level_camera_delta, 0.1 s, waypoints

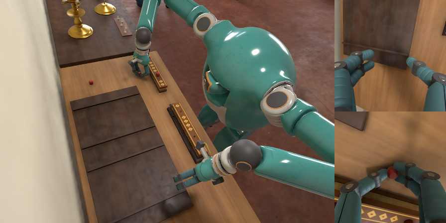R -59 778 819, -6 100 2, -78 -6 63, 9, tips 0 -12 141, 12 14 144, -12 14 144. L 135 644 226, -41 91 6, 82 34 46, 58, tips 0 38 145, 12 -37 146, -12 -37 146. Base. Camera 793, 9 80 60, 99 -11 0

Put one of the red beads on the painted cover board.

R500499500500500500491t500512495i500490497m500489496 L500500500500500500501t500500500i500500500m500500500 B500500500
